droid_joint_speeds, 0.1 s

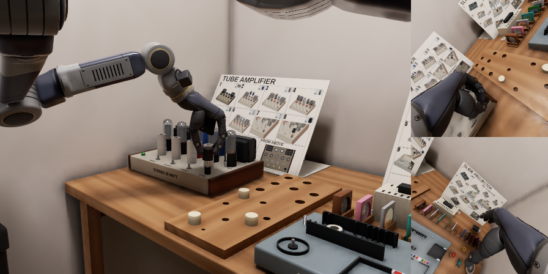R joints 65 79 -52 105 67 -98 27, 481 -313 332, 0 0 -100, 100 0 0, 96, tips 15 -12 123, 21 106 124, 4 106 125, -13 107 122, -28 104 102. L joints 71 56 -84 106 55 -67 6, 483 234 123, 0 0 -100, -92 40 0, 18, tips 14 -28 124, 24 -61 126, 6 -61 125, -10 -41 57, -22 -41 52. Torso joints 619. Base. Camera -147 -355 342, 71 67 -22, 69 -73 0

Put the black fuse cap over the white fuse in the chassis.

[-0.01, 0.03, 0.02, -0.01, 0.02, -0.02, 0.00, 0.00, 0.000, 0.000, 0.000, 0.000, 0.000, 0.000, 0.000, 0.000, 0.000, 0.000, 0.000, 0.000, 0.000, 0.000, 0.000, -0.15, 0.13, 0.19, -0.50, 0.41, 0.10, -0.52, 0.97, 0.000, 0.000, 0.000, 0.000, 0.000, 0.000, 0.000, 0.000, 0.000, 0.002, -0.018, -0.010, 0.000, 0.000, 0.000, -0.012, 0.000, 0.000, 0.00]
